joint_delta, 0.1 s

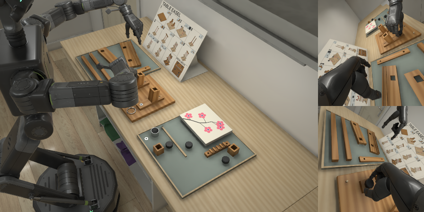R joints 96 19 -111 108 62 -39 42, 399 71 926, 1 0 -100, 47 88 0, 20, tips 17 23 124, 15 70 126, 7 45 70, -10 41 62, -22 41 56. L joints 68 62 -56 83 103 -74 -45, 504 343 1013, 0 0 -100, -50 87 0, 56, tips 15 2 124, 15 -95 125, 6 -44 74, -10 -40 66, -22 -39 60. Torso joints 328. Base. Camera 237 -1059 1887, 20 68 -70, 96 -28 0

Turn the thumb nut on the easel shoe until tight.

R500500500499500500500499t487502500i512498500m500500500r500500500l500500500 L500500500499500500500499t501500500i500499500m500500501r500500500l501500500 B500500500
